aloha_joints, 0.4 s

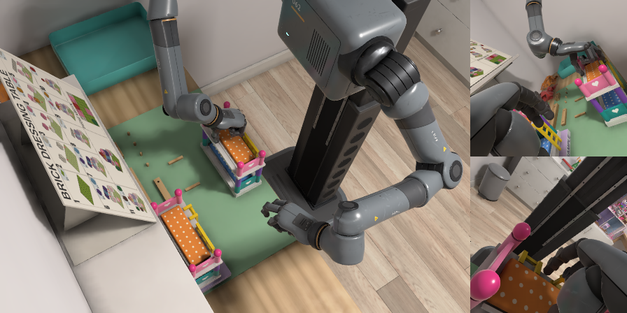R joints 86 38 -117 96 -45 59 48, 317 -23 166, -2 10 -100, -100 8 3, 47, tips 16 2 123, 27 87 125, 6 44 68, -13 41 61. L joints -26 38 25 128 100 -82 -62, 359 311 250, 13 -32 -94, -36 87 -34, 60, tips 17 -9 123, 27 -84 125, 6 -85 125, -13 -40 66. Torso joints 771. Base. Camera 763 646 1415, -29 -41 -86, -87 49 6
[-0.462, 0.672, 0.444, 2.228, 1.747, -1.438, -1.079, 0.62, 0.017, -0.009, 0.123, 0.027, -0.084, 0.125, 0.006, -0.085, 0.125, -0.013, -0.040, 0.066, 1.508, 0.662, -2.047, 1.682, -0.786, 1.023, 0.831, 0.49, 0.016, 0.002, 0.123, 0.027, 0.087, 0.125, 0.006, 0.044, 0.068, -0.013, 0.041, 0.061, 0.771, 0.000, 0.000, 0.000]

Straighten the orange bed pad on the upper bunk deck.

[-0.463, 0.672, 0.445, 2.229, 1.747, -1.438, -1.080, 0.62, 0.017, -0.009, 0.123, 0.027, -0.085, 0.125, 0.006, -0.085, 0.125, -0.013, -0.040, 0.066, 1.537, 0.691, -2.036, 1.720, -0.781, 1.037, 0.848, 0.47, 0.016, 0.004, 0.123, 0.028, 0.088, 0.125, 0.006, 0.044, 0.074, -0.013, 0.040, 0.066, 0.771, 0.000, 0.000, 0.000]
